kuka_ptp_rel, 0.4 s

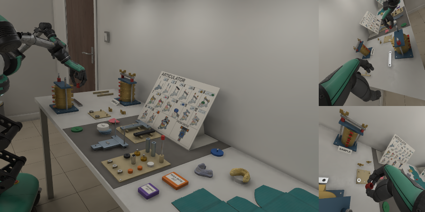R joints 146 30 -115 112 85 -70 85, 524 -40 177, 0 0 -100, 100 -6 0, 13, tips 15 30 124, 23 59 125, 6 58 125, -10 43 56, -22 42 51. L joints 150 102 -92 123 111 -93 -1, 369 350 263, 0 -1 -100, -86 52 0, 64, tips 15 -7 124, 24 -86 125, 6 -86 126, -10 -41 66, -21 -39 60. Torso joints 155. Base. Camera 650 -1449 513, 22 93 -31, 98 -21 6

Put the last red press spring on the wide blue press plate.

R: PTP_REL {A1 4.23, A2 5.43, A3 7.19, A4 4.22, A5 8.27, A6 -0.70, A7 -12.64}
R: GRIP(0.2)
L: PTP_REL {A1 -0.21, A2 0.05, A3 -0.28, A4 -0.02, A5 -0.18, A6 0.26, A7 -0.16}
L: GRIP(63.4)
SET_torso({t1 1.1})
